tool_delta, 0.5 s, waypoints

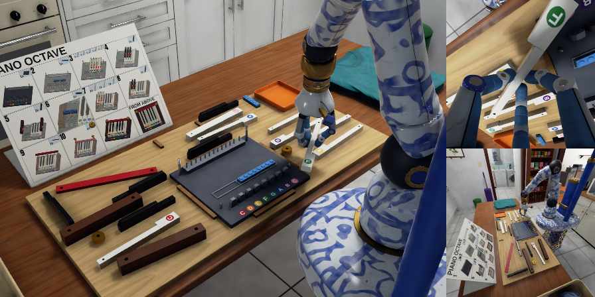R 202 683 960, 1 100 1, -95 1 33, 13, tips 0 -16 147, 11 8 145, -11 8 145. Base. Camera 765, -1 59 81, 100 2 0

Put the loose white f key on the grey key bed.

R579598495500500430487t500509496i498494498m501494498 B500500500
